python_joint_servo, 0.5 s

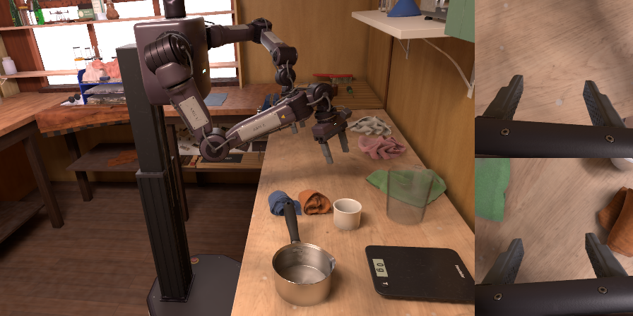R joints 19 1 -9 96 -10 -99 65, 577 -168 1028, 29 -6 -96, -71 -69 -17, 70. L joints 90 41 -106 112 -64 -16 133, 465 113 1021, 24 -11 -96, -42 -91 0, 68. Torso joints 875. Base. Camera 408 -1233 1514, -13 90 -42, 99 11 -7
right.servo_j([0.332, 0.022, -0.162, 1.682, -0.173, -1.727, 1.142])
right.gripper.move(0.070)
left.servo_j([1.577, 0.719, -1.848, 1.961, -1.119, -0.288, 2.326])
left.gripper.move(0.068)
torso.move(0.875)
base.move(0.000, 0.000, 0.000)

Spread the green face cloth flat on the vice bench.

right.servo_j([0.440, 0.007, -0.194, 1.493, -0.276, -1.615, 0.982])
